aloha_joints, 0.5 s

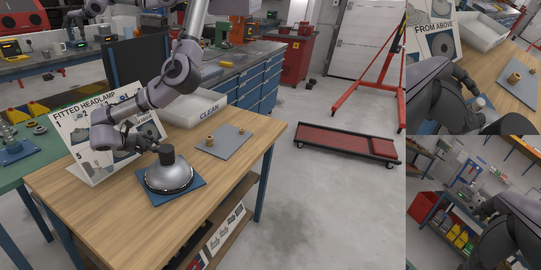R joints 67 -20 28 145 38 -150, 806 66 441, 43 0 -90, 90 0 43, 96, tips 15 -12 123, 26 105 124, 5 106 125, -16 106 122, -40 102 103. L joints -9 39 69 87 -98 -54, 162 404 112, -73 -35 -59, -55 82 19, 17, tips 14 -25 124, 22 -68 125, 5 -45 69, -11 -40 63, -27 -38 56. Torso joints 724. Base. Camera -277 1035 649, 31 -78 -54, -93 -37 -1
[-0.163, 0.676, 1.201, 1.518, -1.717, -0.949, 0.17, 0.014, -0.025, 0.124, 0.022, -0.068, 0.125, 0.005, -0.045, 0.069, -0.011, -0.040, 0.063, -0.027, -0.038, 0.056, 1.167, -0.356, 0.488, 2.539, 0.657, -2.614, 1.00, 0.015, -0.012, 0.123, 0.026, 0.105, 0.124, 0.005, 0.106, 0.125, -0.016, 0.106, 0.122, -0.040, 0.102, 0.103, 0.724, 0.000, 0.000, 0.000]

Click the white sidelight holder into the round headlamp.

[-0.308, 0.871, 1.480, 1.758, -1.652, -0.782, 0.31, 0.015, -0.014, 0.124, 0.023, -0.078, 0.126, 0.005, -0.044, 0.074, -0.011, -0.040, 0.066, -0.027, -0.038, 0.060, 1.170, -0.355, 0.483, 2.539, 0.655, -2.612, 1.00, 0.015, -0.012, 0.123, 0.026, 0.105, 0.124, 0.005, 0.106, 0.125, -0.016, 0.106, 0.122, -0.040, 0.102, 0.103, 0.724, 0.000, 0.000, 0.000]
